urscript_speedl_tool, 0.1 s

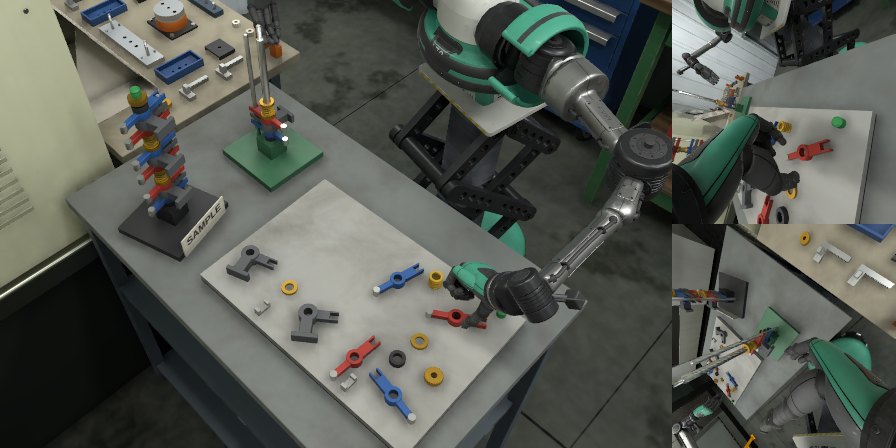R -140 832 1261, 51 17 -84, -42 90 -8, 96, tips 15 -12 123, 21 106 124, 4 106 125, -13 107 122, -28 104 102. L 214 997 624, -33 94 -4, 12 0 -99, 29, tips 15 -17 125, 16 -77 126, 7 -43 74, -10 -40 66, -22 -39 60. Base. Camera 1079, -1 77 63, 100 1 0

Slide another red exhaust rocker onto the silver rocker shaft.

speedl(in_tool([0.000, 0.000, 0.000, 0.00, 0.00, 0.00]), a=5) # right
rq_move(0) # right
set_thumb([0.000, 0.000, 0.000]) # right
set_index([0.000, 0.000, 0.000]) # right
set_middle([0.000, 0.000, 0.000]) # right
set_ring([0.000, 0.000, 0.000]) # right
set_little([0.000, 0.000, 0.000]) # right
speedl(in_tool([0.015, -0.019, 0.039, 0.00, 0.00, 0.00]), a=5) # left
rq_move(179) # left
set_thumb([0.000, 0.000, 0.000]) # left
set_index([0.000, 0.000, 0.000]) # left
set_middle([0.000, 0.000, 0.000]) # left
set_ring([0.000, 0.000, 0.000]) # left
set_little([0.000, 0.000, 0.000]) # left
set_base([0.000, 0.000, 0.00])
